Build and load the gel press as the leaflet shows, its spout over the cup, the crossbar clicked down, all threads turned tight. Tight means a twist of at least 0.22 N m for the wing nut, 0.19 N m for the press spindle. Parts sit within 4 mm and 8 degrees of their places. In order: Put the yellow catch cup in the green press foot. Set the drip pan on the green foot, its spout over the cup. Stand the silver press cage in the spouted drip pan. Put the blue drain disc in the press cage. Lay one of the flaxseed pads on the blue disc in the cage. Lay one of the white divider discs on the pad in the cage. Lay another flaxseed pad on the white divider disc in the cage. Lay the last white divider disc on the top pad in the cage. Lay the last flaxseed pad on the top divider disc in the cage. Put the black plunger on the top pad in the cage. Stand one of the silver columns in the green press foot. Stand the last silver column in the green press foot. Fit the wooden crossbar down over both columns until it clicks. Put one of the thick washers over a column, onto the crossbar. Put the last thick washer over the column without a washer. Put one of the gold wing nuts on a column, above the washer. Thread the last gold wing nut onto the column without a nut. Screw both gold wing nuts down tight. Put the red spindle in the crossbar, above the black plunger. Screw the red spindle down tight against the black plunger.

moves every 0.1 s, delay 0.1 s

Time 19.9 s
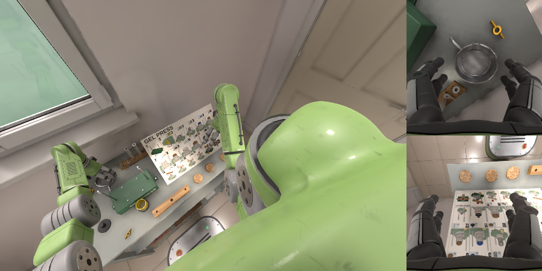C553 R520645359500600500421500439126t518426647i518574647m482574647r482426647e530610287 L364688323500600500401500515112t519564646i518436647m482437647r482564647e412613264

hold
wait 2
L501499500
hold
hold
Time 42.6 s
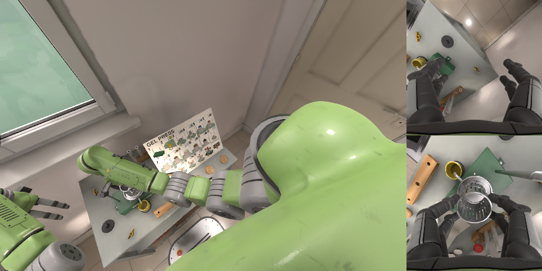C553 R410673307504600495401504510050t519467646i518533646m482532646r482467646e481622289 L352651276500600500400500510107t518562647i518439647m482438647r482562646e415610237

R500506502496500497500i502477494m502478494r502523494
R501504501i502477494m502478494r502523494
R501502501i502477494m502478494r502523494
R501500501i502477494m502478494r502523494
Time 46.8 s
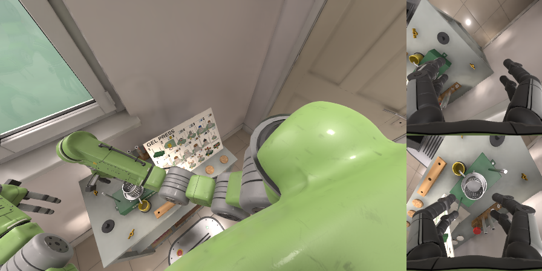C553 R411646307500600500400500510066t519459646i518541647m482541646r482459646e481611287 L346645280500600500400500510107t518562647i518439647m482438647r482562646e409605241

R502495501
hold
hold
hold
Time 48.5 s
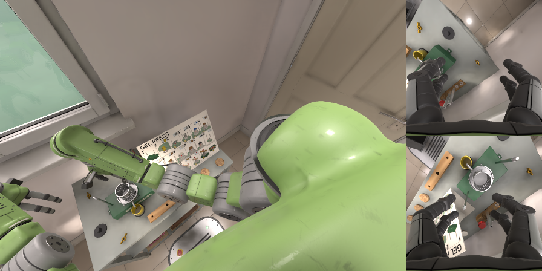C553 R412644307500600500400500510066t519459646i518541647m482541646r482459646e482609288 L348645281500600500400500510107t518562647i518439647m482438647r482562646e411605242

B494440499
B494435500
B494432500
B494429500
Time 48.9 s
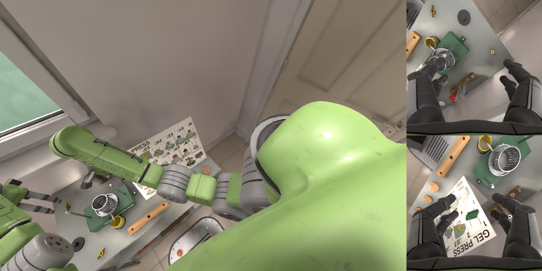C553 R411644307500600500400500510066t519459646i518541647m482541646r482459646e481609288 L347645280500600500400500510107t518562647i518439647m482438647r482562646e410605241

B493428499
B493428499
B493430499
B494434499
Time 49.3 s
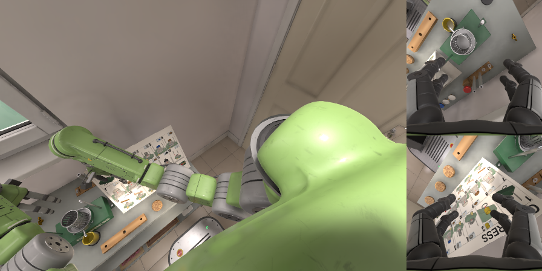C553 R411644306500600500400500510066t519459646i518541647m482541646r482459646e477609285 L346645280500600500400500510107t518562647i518439647m482438647r482562646e406605239

B495439499
B495446500
B496453500
B496461500
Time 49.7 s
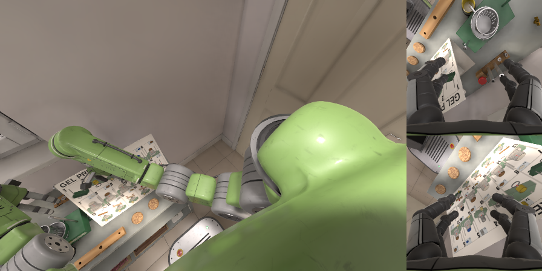C553 R410644306500600499400500510066t519459646i518541647m482541646r482459646e479609287 L346645280500600500400500510107t518562647i518439647m482438647r482562646e408605240

B497471500
B498481500
B500491499
hold
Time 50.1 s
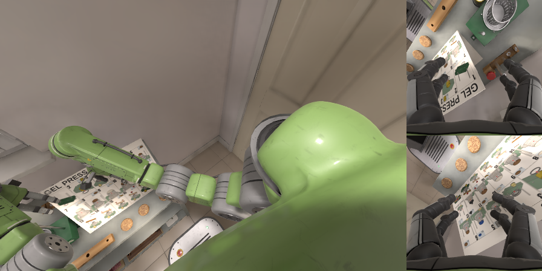C553 R410644306500600500400500510066t519459646i518541647m482541646r482459646e479609287 L346645280500600500400500510107t518562647i518439647m482438647r482562646e408605240

hold
hold
hold
hold
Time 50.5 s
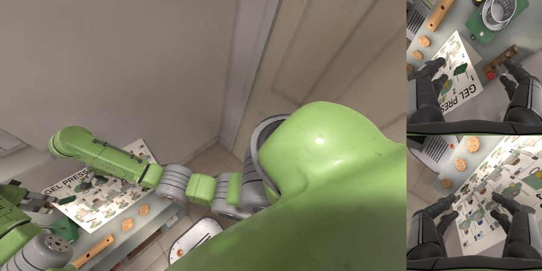C553 R411644307500600500400500510066t519459646i518541647m482541646r482459646e481609288 L347645280500600500400500510107t518562647i518439647m482438647r482562646e410605241

hold
hold
hold
hold
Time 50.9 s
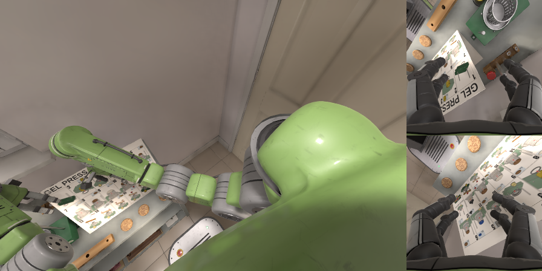C553 R411644307500600500400500510066t519459646i518541647m482541646r482459646e480609287 L346645280500600500400500510107t518562647i518439647m482438647r482562646e409605241

B500499501
B500496507
B500489516
B499482526
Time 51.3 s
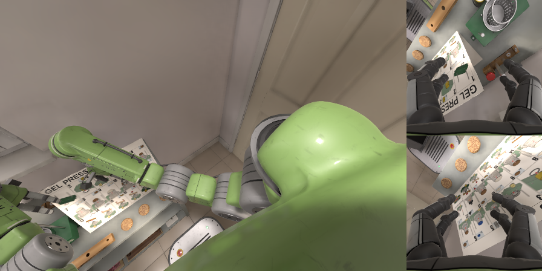C553 R411644307500600500400500510066t519459646i518541647m482541646r482459646e482609288 L347645280500600500400500510107t518562647i518439647m482438647r482562646e410605241

B499476535
B499470545
B500464553
B500459561
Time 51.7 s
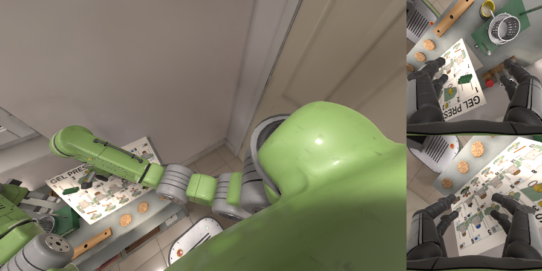C553 R411644307500600500400500510066t519459646i518541647m482541646r482459646e481609288 L347645280500600500400500510107t518562647i518439647m482438647r482562646e410605241

B500455567
B501451573
B501447578
B501445582
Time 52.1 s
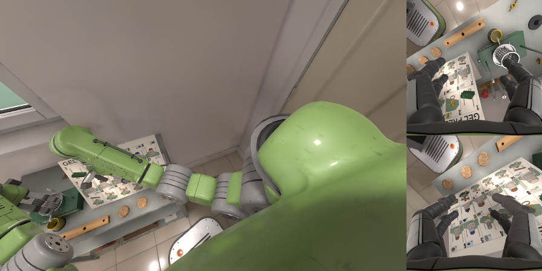C553 R411644307500600500400500510066t519459646i518541647m482541646r482459646e481609288 L347645280500600500400500510107t518562647i518439647m482438647r482562646e410605242

B501443584
B502442586
B502442586
B501443585
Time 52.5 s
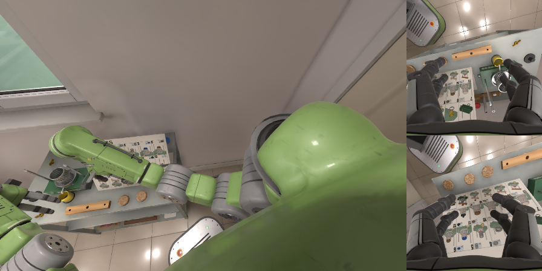C553 R411644307500600500400500510066t519459646i518541647m482541646r482459646e480609288 L346645280500600500400500510107t518562647i518439647m482438647r482562646e409605241

B501444584
B501446581
B501449576
B500452570
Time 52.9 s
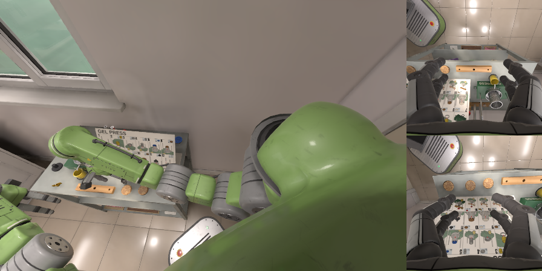C553 R411644307500600500400500510066t519459646i518541647m482541646r482459646e480609288 L346645280500600500400500510107t518562647i518439647m482438647r482562646e409605241

B500457564
B500462558
B500467549
B500472541
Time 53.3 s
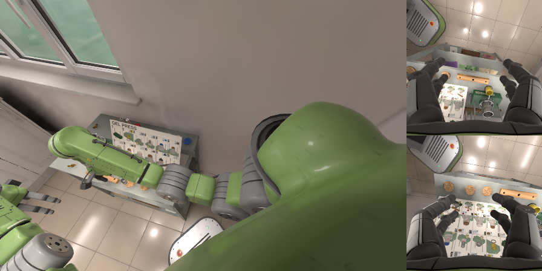C553 R411644307500600500400500510066t519459646i518541647m482541646r482459646e479609287 L346645280500600500400500510107t518562647i518439647m482438647r482562646e408605241

B499479532
B499486522
B500492511
hold
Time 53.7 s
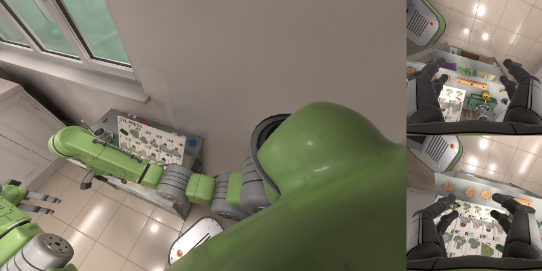C553 R411644307500600500400500510066t519459646i518541647m482541646r482459646e480609287 L346645280500600500400500510107t518562647i518439647m482438647r482562646e409605241

hold
hold
hold
hold
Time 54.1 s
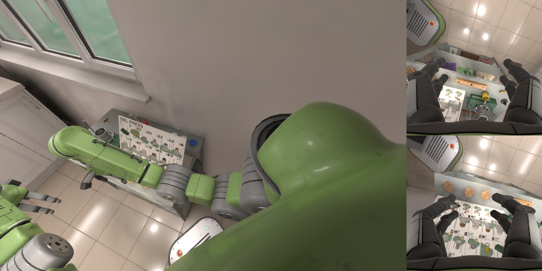C553 R411644307500600500400500510066t519459646i518541647m482541646r482459646e481609288 L346645280500600500400500510107t518562647i518439647m482438647r482562646e410605241

hold
hold
hold
hold
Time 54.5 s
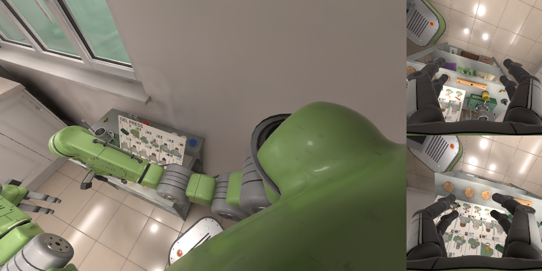C553 R411644307500600500400500510066t519459646i518541647m482541646r482459646e480609288 L346645280500600500400500510107t518562647i518439647m482438647r482562646e409605241

R508498507500498500500t500503500i500497500m500498500r500503500
R516496516500496500500i500495500m500495500r500505500
R527493528500493500500t500509499i500487498m500487498r500513498
R533491536500491500500t500503500i500496500m500496500r500504500
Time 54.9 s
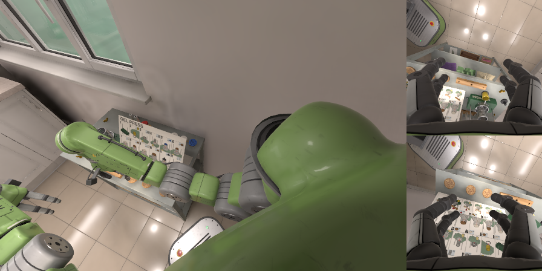C553 R417643313500600500400500504057t519463646i518536646m482535646r482464646e485608290 L347645280500600500400500510107t518562647i518439647m482438647r482562646e410605241

R537491541500490500500t500499500i500502500m500503500r500498500
R537491542500490500500i500506501m500506501r500494501
R537491541500490499500
R537491541501490499500
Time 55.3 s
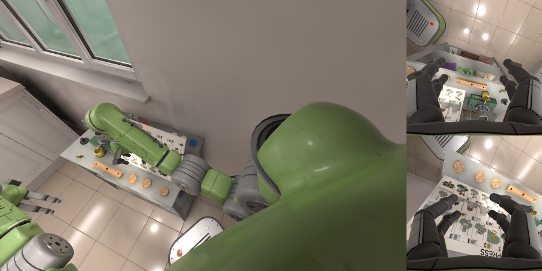C553 R431639330499600499400499490059t519462646i518537646m482537646r482463646e494604295 L346645280500600500400500510107t518562647i518439647m482438647r482562646e409605241

R537491541501490499500
R537491541501489500500
R537493542500489500500
R538495542500490500500
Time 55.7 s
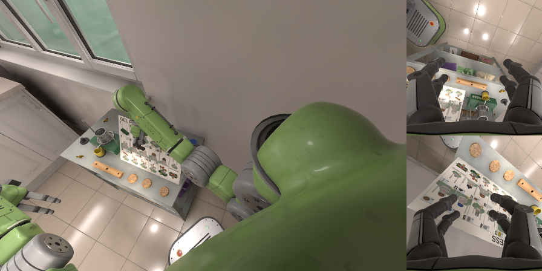C553 R445636347499600500403499475060t519462646i518538647m482538646r482462647e501600300 L346645280500600500400500510107t518562647i518439647m482438647r482562646e409605241

R538497542500490499500
R537499541501490499500
R537499541501490500500
R537501541501490500500
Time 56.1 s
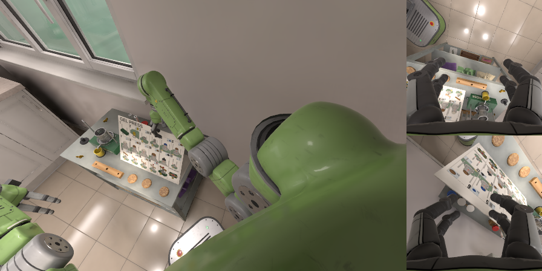C553 R460635364500600499408499461060t519462646i518538647m482538646r482462647e506598307 L346645280500600500400500510107t518562647i518439647m482438647r482562646e409605241

R537506540501490500500
R535514538501490500500
R531526534501491500500
R525536529501493499500
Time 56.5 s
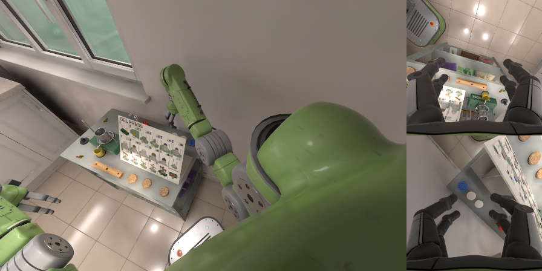C553 R474641380499600499414499449060t519462646i518538647m482538646r482462647e510600315 L346645280500600500400500510107t518562647i518439647m482438647r482562646e409605240

R519544522501495499500
R515549515501496500500
R510553509
R505555504
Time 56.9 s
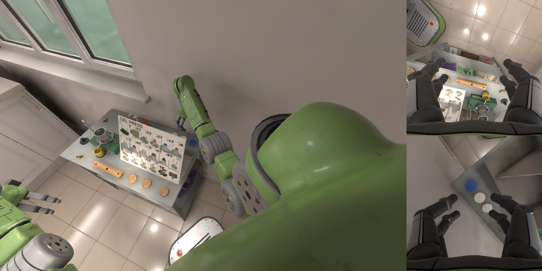C553 R481661388500600499418500443060t519462646i518538647m482538646r482462647e512610318 L346645280500600500400500510107t518562647i518439647m482438647r482562646e409605240

R503555502501499500500
R502555501
R502555501
R502554501
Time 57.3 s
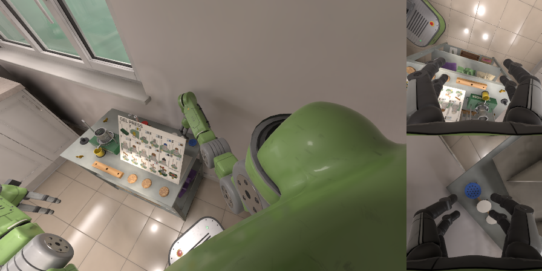C553 R482686389501600499418500442060t519462646i518538647m482538646r482462647e512618319 L346645280500600500400500510107t518562647i518439647m482438647r482562646e409605240

R501545500
R500534499
R499518498
Re499484502
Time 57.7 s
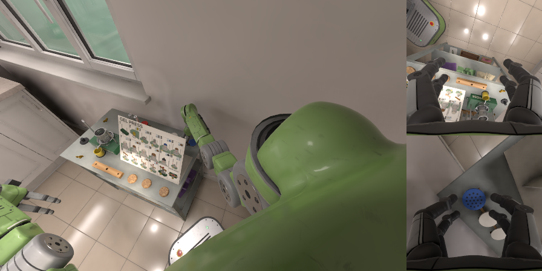C553 R482698389500600499418500443060t519462646i518538647m482538646r482462647e512622320 L346645280500600500400500510107t518562647i518439647m482438647r482562646e409605240

Re499483502
hold
hold
hold
hold
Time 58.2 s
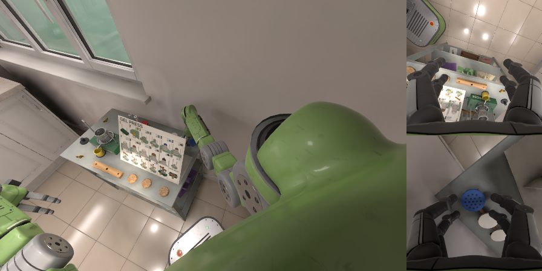C553 R482698389500600500418500443060t519462646i518538647m482538646r482462647e512622319 L346645280500600500400500510107t518562647i518439647m482438647r482562646e409605240

R500500499
hold
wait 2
R501506501
R502512502
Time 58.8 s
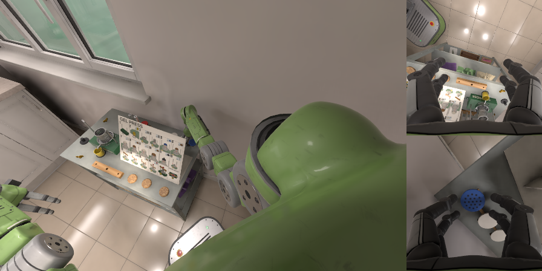C553 R481699389500600500418500443060t519462646i518538647m482538646r482462647e512622320 L346645280500600500400500510107t518562647i518439647m482438647r482562646e409605240

R502515501
R501513500
R500507500
R500502499
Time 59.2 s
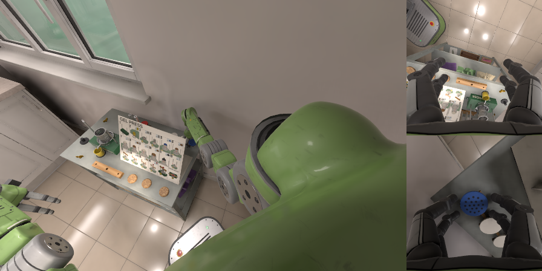C553 R482705390500600500418500443060t519462646i518538647m482538646r482462647e511622321 L346645280500600500400500510107t518562647i518439647m482438647r482562646e409605240

hold
hold
R501500499t500503500i500497500m500497500r500503500
Rt500508500i500492500m500492500r500508500
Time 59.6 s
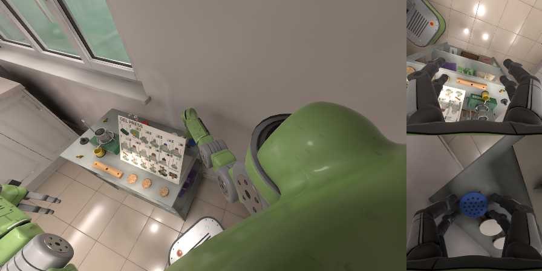C553 R482705390500600500418500443059t519462646i518537647m482537647r482462647e511622321 L346645280500600500400500510107t518562647i518439647m482438647r482562646e409605240

R501501499t500512500i500488500m500488500r500512500
Rt500511500i500488500m500488500r500512500
Rt500503500i500495499m500495499r500505499
Rt500505499i500491498m500491498r500508498
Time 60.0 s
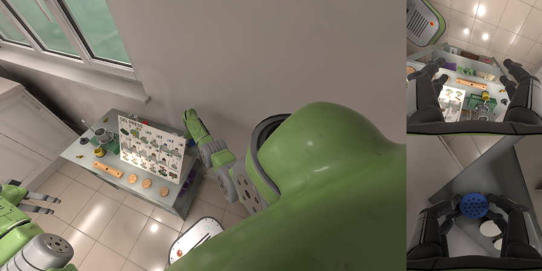C553 R482705390500600500418500443042t519471647i518530647m482529647r482471647e511622321 L346645280500600500400500510107t518562647i518439647m482438647r482562646e409605240

Rt500508497i500487496m500487496r500513496
hold
hold
R501495500
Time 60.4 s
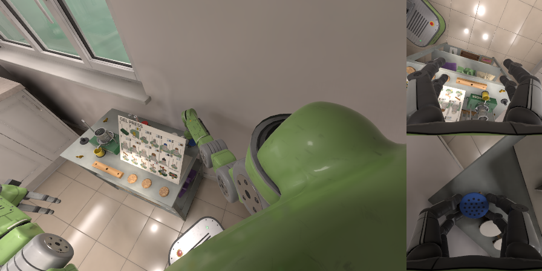C553 R482706390500600500418500443041t519472646i518528646m482528646r482471646e511622321 L346645280500600500400500510107t518562647i518439647m482438647r482562646e409605240

R501490499
R501480499
R500470498
R498456498
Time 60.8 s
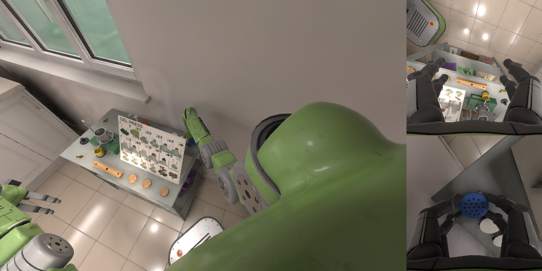C553 R482700390500600500418500443041t519472646i518528646m482528646r482471646e512622320 L346645280500600500400500510107t518562647i518439647m482438647r482562646e409605240

R495448496500499500500
R493443496
R493442495
R493442495
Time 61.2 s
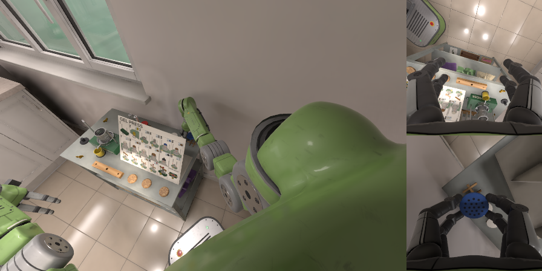C553 R480679389500600501418500442041t519472646i518528646m482528646r482471646e512617318 L346645280500600500400500510107t518562647i518439647m482438647r482562646e409605240

R493442495
R493442495
R493441496
R493442496
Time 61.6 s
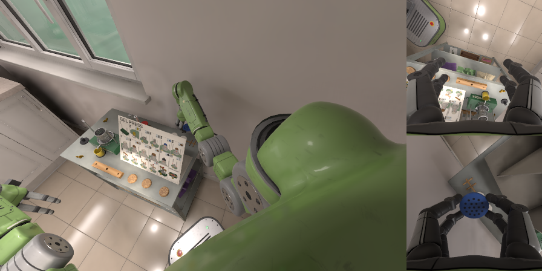C553 R476656387500600501418500442041t519472646i518528646m482528646r482471646e510608319 L346645280500600500400500510107t518562647i518439647m482438647r482562646e409605240

R493443496
R494452495
R496463496
R499479498
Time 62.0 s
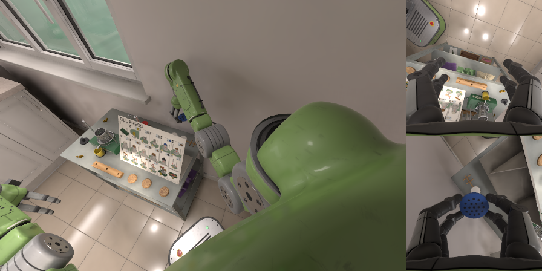C553 R474635386500600501418500442041t519472646i518528646m482528646r482471646e508595320 L346645280500600500400500510107t518562647i518439647m482438647r482562646e409605240

R500492499
hold
hold
hold
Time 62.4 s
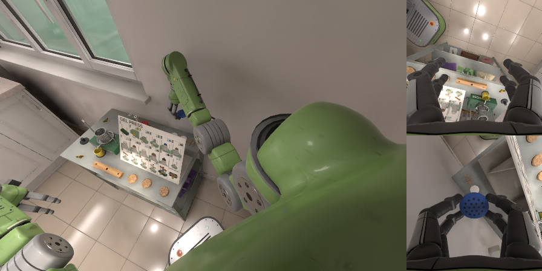C553 R473631385500600500418500442041t519472646i518528646m482528646r482471646e507593320 L346645280500600500400500510107t518562647i518439647m482438647r482562646e409605240

hold
Re502492498
R502500499e501493500
Re501495500
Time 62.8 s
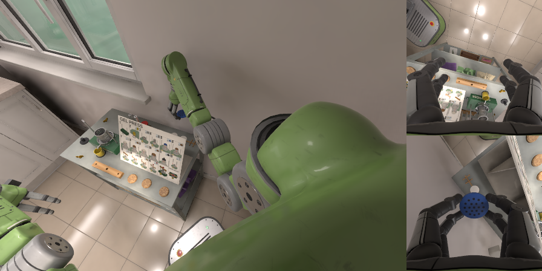C553 R473632385500600500419500442041t519472646i518528646m482528646r482471646e508592320 L346645280500600500400500510107t518562647i518439647m482438647r482562646e409605240

hold
R501499499
hold
B500502498
B500507490
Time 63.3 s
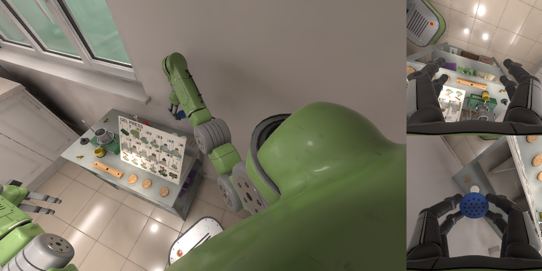C553 R473632385500600500418500442041t519472646i518528646m482528646r482471646e508592320 L346646280500600500400500510107t518562647i518439647m482438647r482562646e409605240

B501515479
B501524468
B502532458
B503538448
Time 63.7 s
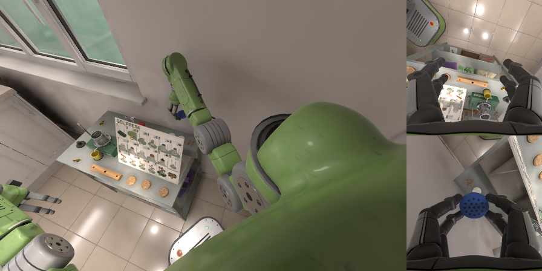C553 R473632385500600500418500442041t519472646i518528646m482528646r482471646e507592318 L346645279500600500400500510107t518562647i518439647m482438647r482562646e407605240

B504544439
B505550432
B505555426
B506558421
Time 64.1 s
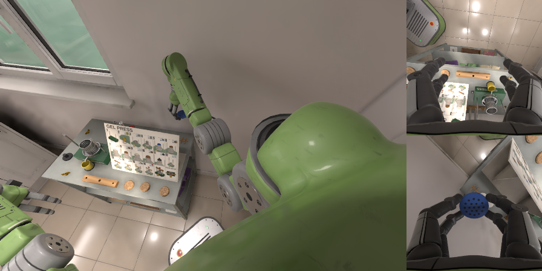C553 R473632386500600500418500442041t519472646i518528646m482528646r482471646e507592318 L346646280500600500400500510107t518562647i518439647m482438647r482562646e406605241

B506560417
B507561416
B507561416
B507560418
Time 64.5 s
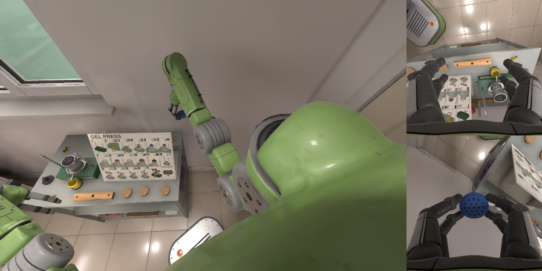C553 R473632386500600500418500442041t519472646i518528646m482528646r482471646e507592321 L346646280500600500400500510107t518562647i518439647m482438647r482562646e409605241

B506558420
B505555425
B505550431
B504545438
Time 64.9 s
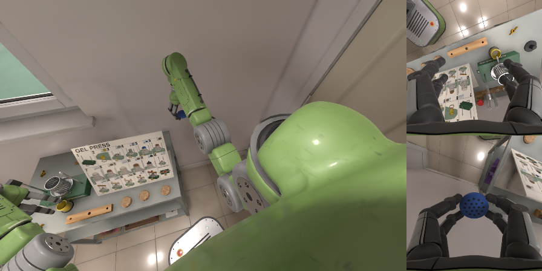C553 R473632386500600500418500442041t519472646i518528646m482528646r482471646e508592319 L346646280500600500400500510107t518562647i518439647m482438647r482562646e408605242

B503539446
B502532456
B502524467
B501516478
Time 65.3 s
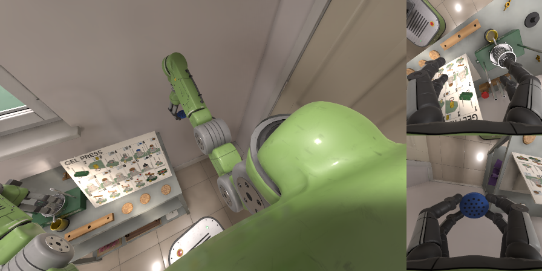C553 R474632386500600500418500442041t519472646i518528646m482528646r482471646e509592320 L347646280500600500400500510107t518562647i518439647m482438647r482562646e409605242

B500508489
hold
hold
hold
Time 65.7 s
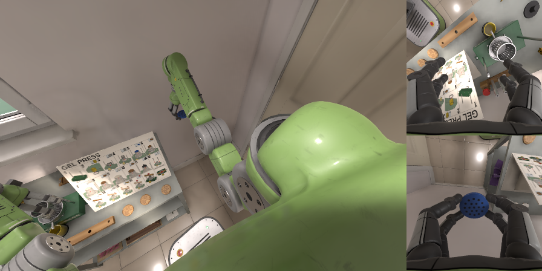C553 R474632386500600500418500442041t519472646i518528646m482528646r482471646e508592320 L347646280500600500400500510107t518562647i518439647m482438647r482562646e410605241

hold
hold
Rt499507498i501488497m501489497r501512497
B501503501
